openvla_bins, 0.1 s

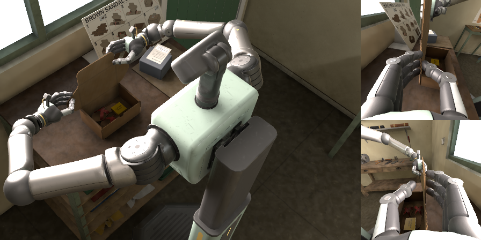R -275 -250 1685, -70 56 -45, -71 -61 35, 20, tips 0 -19 145, 23 18 147, 0 18 147, -23 18 147. L -437 -78 1640, 52 -48 70, 82 50 -27, 0, tips 0 8 144, 23 -5 145, 0 -7 147, -23 -7 146. Base. Camera 2348, 8 -58 -81

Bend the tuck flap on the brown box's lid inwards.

127 128 128 127 127 128 39 128 128 128 128 126 128 128 126 128 128 127 128 128 128 128 128 128 128 0 128 128 128 128 128 128 128 128 128 128 128 128 128 128 128
